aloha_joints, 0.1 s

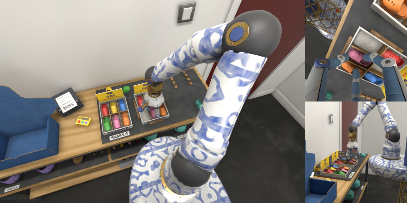R joints 51 31 59 134 -45 38 43, 381 7 70, 0 0 -100, 100 1 0, 39, tips 0 -28 146, 24 14 146, -24 14 147. Torso joints 540. Base. Head -17 56. Camera 8 130 732, 53 -16 -83, -29 -96 0
[0.882, 0.533, 1.036, 2.346, -0.793, 0.663, 0.754, 0.28, 0.000, -0.028, 0.146, 0.024, 0.014, 0.146, -0.024, 0.014, 0.147, 0.540, 0.000, 0.000, 0.000, -0.299, 0.978]

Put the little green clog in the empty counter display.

[0.965, 0.495, 1.135, 2.342, -0.741, 0.695, 0.742, 0.28, 0.000, -0.028, 0.146, 0.024, 0.014, 0.146, -0.024, 0.014, 0.146, 0.540, 0.000, 0.000, 0.000, -0.299, 0.978]
